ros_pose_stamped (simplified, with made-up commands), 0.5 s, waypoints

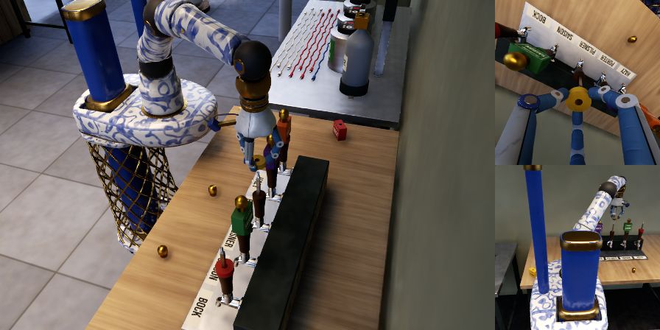R 521 -342 329, 1 0 -100, -1 100 0, 34, tips 0 -23 147, 23 14 146, -22 13 147. Base. Camera 766 -1020 941, -28 70 -66, 94 34 -4
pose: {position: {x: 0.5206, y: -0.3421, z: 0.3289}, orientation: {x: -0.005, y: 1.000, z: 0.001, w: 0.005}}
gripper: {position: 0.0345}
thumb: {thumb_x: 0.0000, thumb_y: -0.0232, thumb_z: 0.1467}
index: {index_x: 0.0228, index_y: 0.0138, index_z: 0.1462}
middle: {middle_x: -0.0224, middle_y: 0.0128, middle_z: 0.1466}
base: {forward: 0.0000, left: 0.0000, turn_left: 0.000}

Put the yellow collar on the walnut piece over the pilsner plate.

pose: {position: {x: 0.5212, y: -0.3377, z: 0.2824}, orientation: {x: -0.005, y: 1.000, z: 0.000, w: 0.005}}
gripper: {position: 0.0197}
thumb: {thumb_x: 0.0000, thumb_y: -0.0142, thumb_z: 0.1432}
index: {index_x: 0.0121, index_y: 0.0083, index_z: 0.1422}
middle: {middle_x: -0.0108, middle_y: 0.0055, middle_z: 0.1420}
